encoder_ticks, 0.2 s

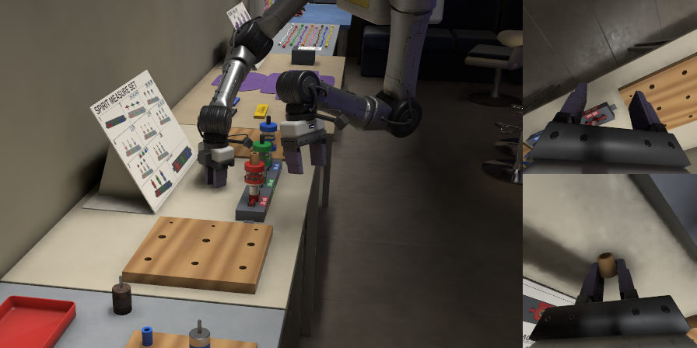R joints 44 10 -91 66 50 -65 34, 442 -22 16, 0 0 -100, -51 86 0, 24. L joints -8 -12 18 125 -23 -115 -86, 288 316 179, -11 18 -98, 84 54 0, 67. Torso joints 606. Base. Camera 695 1673 701, -20 -91 -36, -98 21 2
2546,2167,1017,2796,2611,1303,2439,24,1962,1911,2253,3473,1786,738,1064,67,606,0,0,2048

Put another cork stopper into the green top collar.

2560,2176,1025,2829,2616,1277,2449,0,1963,1911,2253,3472,1786,738,1064,67,606,0,0,2048
